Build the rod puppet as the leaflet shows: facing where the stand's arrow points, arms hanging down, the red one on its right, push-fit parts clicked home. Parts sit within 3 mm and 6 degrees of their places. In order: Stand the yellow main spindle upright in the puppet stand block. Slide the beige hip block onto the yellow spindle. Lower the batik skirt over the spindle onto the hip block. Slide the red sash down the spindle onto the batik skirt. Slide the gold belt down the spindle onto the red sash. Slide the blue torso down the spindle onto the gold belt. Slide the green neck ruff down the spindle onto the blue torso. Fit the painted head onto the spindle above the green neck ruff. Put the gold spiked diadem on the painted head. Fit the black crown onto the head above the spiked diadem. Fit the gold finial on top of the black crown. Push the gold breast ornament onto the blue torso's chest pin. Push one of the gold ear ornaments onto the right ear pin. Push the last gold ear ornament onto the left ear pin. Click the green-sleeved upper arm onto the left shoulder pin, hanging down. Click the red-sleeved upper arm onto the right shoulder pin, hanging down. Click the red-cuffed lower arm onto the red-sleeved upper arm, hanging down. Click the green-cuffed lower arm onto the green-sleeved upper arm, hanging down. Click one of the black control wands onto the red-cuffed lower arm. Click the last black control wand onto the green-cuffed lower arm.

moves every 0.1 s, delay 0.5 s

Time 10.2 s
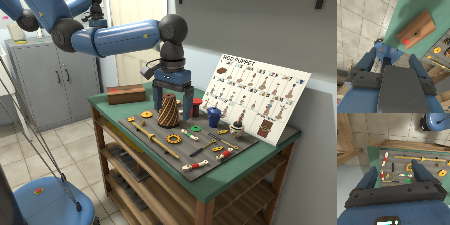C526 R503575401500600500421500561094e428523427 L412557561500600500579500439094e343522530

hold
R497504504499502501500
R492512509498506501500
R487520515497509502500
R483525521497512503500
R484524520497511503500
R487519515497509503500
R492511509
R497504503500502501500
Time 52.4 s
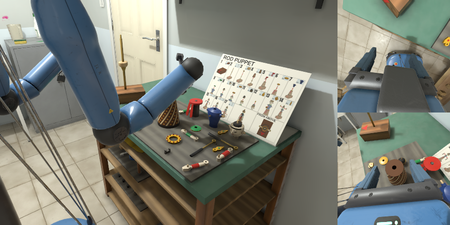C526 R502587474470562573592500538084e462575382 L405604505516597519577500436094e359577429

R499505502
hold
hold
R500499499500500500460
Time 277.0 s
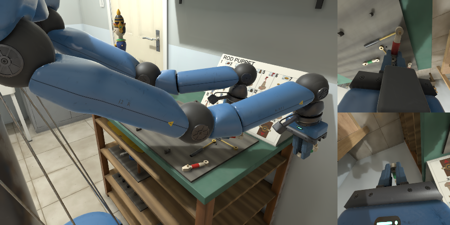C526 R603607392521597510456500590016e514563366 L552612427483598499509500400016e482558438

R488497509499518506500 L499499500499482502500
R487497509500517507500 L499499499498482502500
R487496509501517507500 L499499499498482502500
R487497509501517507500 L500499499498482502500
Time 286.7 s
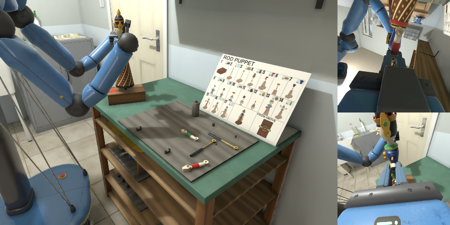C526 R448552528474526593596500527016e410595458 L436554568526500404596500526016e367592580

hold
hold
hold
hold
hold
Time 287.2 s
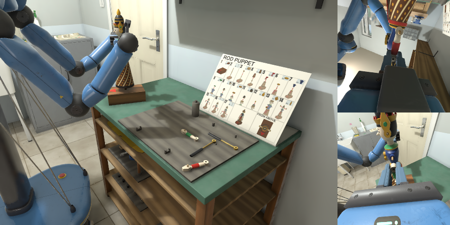C526 R448552528474526593596500527016e410595458 L437554567527500404596500527016e367592580

R498499504 L501498495
R496497509 L502497490
R496496510 L503497490500500499500
R497497508 L503497491
R497500506 L501499493
R498502505 L500501495
R498502504 L501501496
R498502504 L501501496
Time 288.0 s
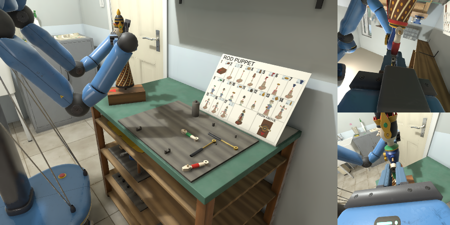C526 R447552530474526593596500527016e410595459 L437553565527500404596500527016e367593579

R499501503 L501500496
R499499503 L501499496
R498499505 L501499495
R498500506 L501500495
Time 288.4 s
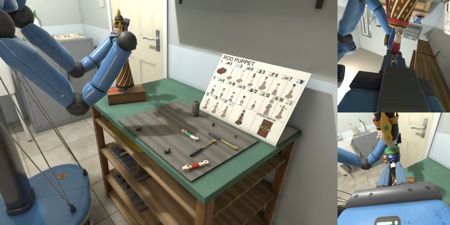C526 R446552533474526593596500527016e409595461 L438553562527500404596499527016e367593577

R498500505 L501500495
R499499504 L501499495
R499499503
R499500502 L501499498500500500500
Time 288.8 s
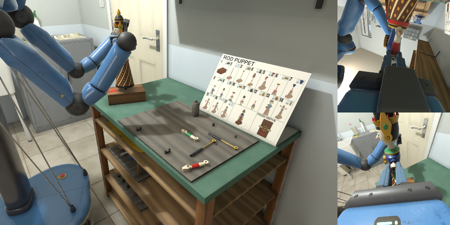C526 R446552535474526593596500527016e409595461 L439553560527500404596499527016e367594576

hold
hold
hold
hold
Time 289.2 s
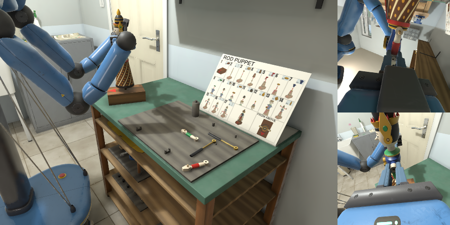C526 R445552537474526593596500527016e409595462 L439553558527500404596499527016e367594575

hold
R499501501 L500500499
R499501500500499500512 L500501500500500500512
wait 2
R500501500500500500500 L500500500
hold
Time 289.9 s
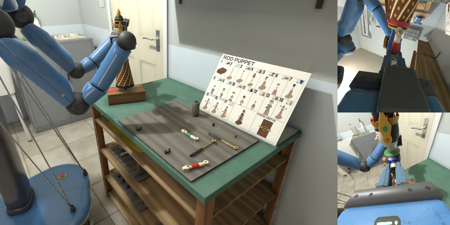C526 R445552537474526593596500527016e409595462 L439553558526500404596499526016e367594575

hold
R500499498
R502499492 L498499504
R503498486 L497499509
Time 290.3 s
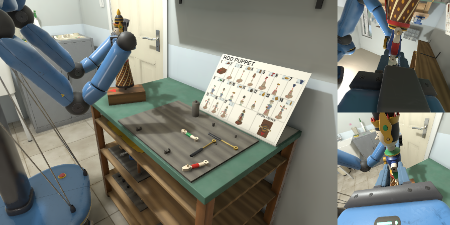C526 R445552537474526593596500527028e409595462 L439553558526500404596499526028e367594575

R502499490 L497499510
R501500497 L498499508
L499499504
hold
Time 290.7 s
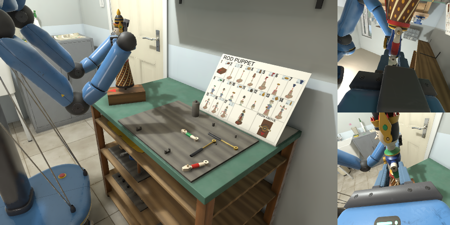C526 R445552536474526593596500527028e408595462 L439553558526500404596499526028e367594575

L499500500
hold
hold
hold
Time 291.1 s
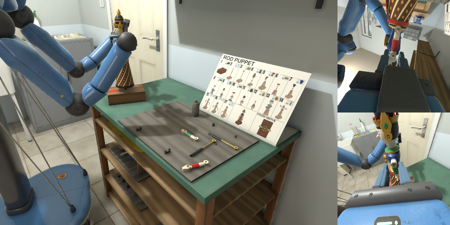C526 R446552533474526593596500527028e409595460 L438553562527500404596499527028e367593577

R500499500500500500479 L500500500500500500479
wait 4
R499500500
R499500501 L500499498
R498500504 L501499495
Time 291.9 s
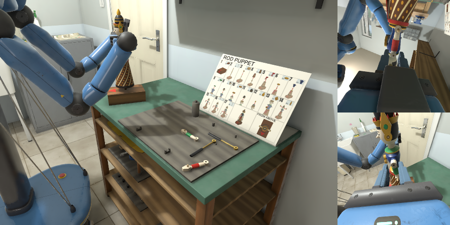C526 R446552533474526593596500527028e409595461 L438553562526500404596499526021e367593577

R498499506500500499500 L502500494
R498499506 L502500494
R498500507 L502500493
R497500508 L502500491500500500500
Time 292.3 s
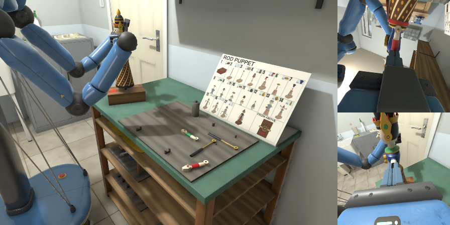C526 R446552533474526593596500527005e409595461 L438553562526500404596499526005e367593577

R497500509 L503500490
R497500509 L503500489
R496500510
hold
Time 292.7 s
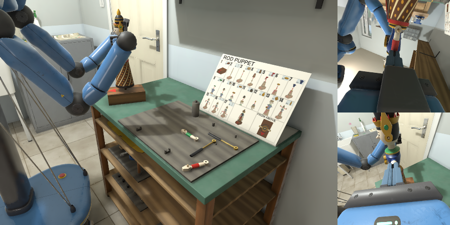C526 R446552534474526593596499527005e409595461 L438553561527500404596499527005e367593577

R497500506 L502500492
R499500499 L500500500
R500500495500499500524 L499500504501500500523
hold
R501500498 L499499501500500500500
hold
